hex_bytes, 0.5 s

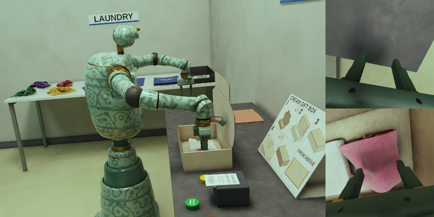R 139 582 1310, -1 100 0, 1 0 -100, 66. L 123 525 2142, -1 100 -1, -100 -1 -2, 50. Base. Camera 638, -2 27 96, 100 8 0

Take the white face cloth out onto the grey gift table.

7A46894E27FE80553777E8008008008008008008AF800800800
